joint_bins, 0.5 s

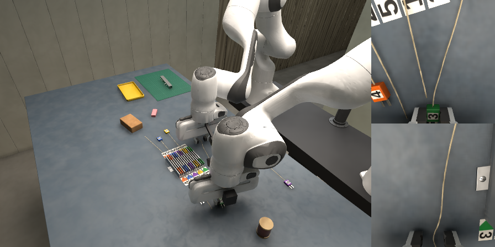R joints 19 27 9 112 -6 41 -55, 610 -75 15, 0 0 -100, 100 -5 0, 26. L joints 6 33 10 103 -7 45 -82, 693 191 15, 0 0 -100, -98 19 0, 15. Camera 997 544 642, -37 -71 -60, -89 46 0

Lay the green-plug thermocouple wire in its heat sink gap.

128 128 128 128 128 128 128 83 127 120 130 127 130 137 127 0
